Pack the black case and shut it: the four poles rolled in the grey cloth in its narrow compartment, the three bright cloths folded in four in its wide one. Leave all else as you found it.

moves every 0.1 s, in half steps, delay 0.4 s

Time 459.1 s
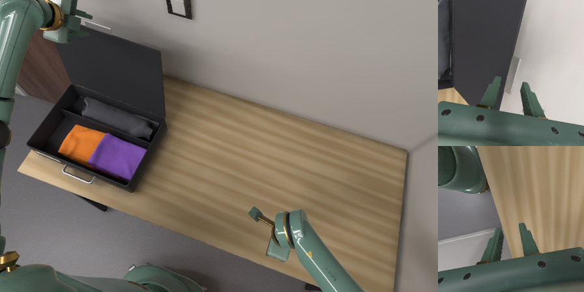C566 R538717275500600500536500593030e570648211 L405660416523577560528436571037e368653325

L509524520
L507518515
L503510508502500499492
L500506500
L499506498
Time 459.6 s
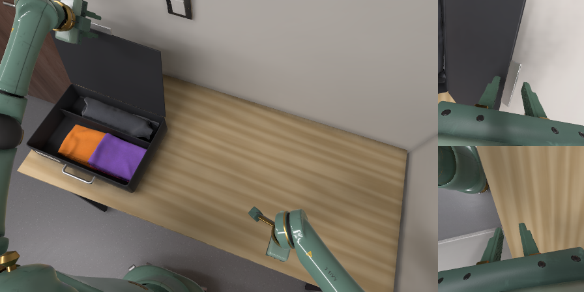C566 R539717275500600500536500593030e570648211 L408667422523577560528436572040e374652326

L500506500
hold
hold
L498504501500498500500
L497504499
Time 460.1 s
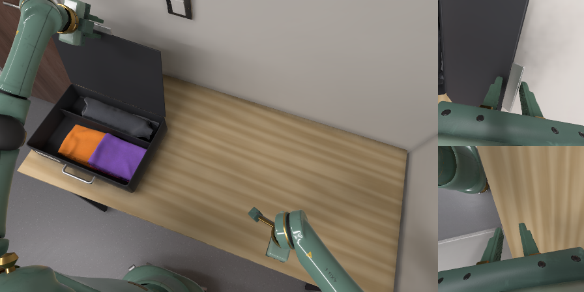C566 R538717275500600500536500593030e570648211 L408669423523576560528436571032e375653326

L496502495
L497500491501500497500
L495496485503500497500
L492496482504500499500
L491496480504500499500
L490496478504500499500
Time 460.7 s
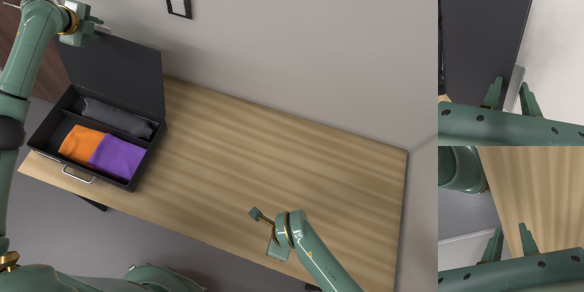C566 R539717275500600500536500593030e570648211 L408670422523576560527436571032e372655326

L489496472504500499500
L485498469506500498500
L484498465505500496500
L483500461507500496500
L482502458508500497500
